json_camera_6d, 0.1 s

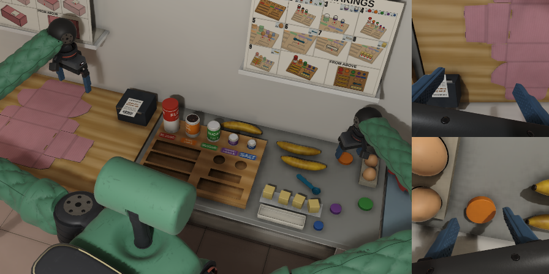R 506 57 1753, -6 53 85, -97 16 -16, 71. L -451 -187 1699, -1 68 73, -85 -39 35, 110. Camera 1359, 1 -68 -73
{"right": {"position": [0.506, 0.057, 1.753], "rotation": [0.219, 0.836, -0.504, -0.974, 0.157, -0.162], "gripper": 0.071}, "left": {"position": [-0.451, -0.187, 1.699], "rotation": [-0.523, 0.619, -0.586, -0.853, -0.386, 0.352], "gripper": 0.110}}

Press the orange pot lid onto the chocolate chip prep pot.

{"right": {"position": [0.506, 0.057, 1.753], "rotation": [0.218, 0.836, -0.503, -0.974, 0.158, -0.160], "gripper": 0.071}, "left": {"position": [-0.451, -0.187, 1.699], "rotation": [-0.522, 0.619, -0.586, -0.853, -0.386, 0.352], "gripper": 0.110}}
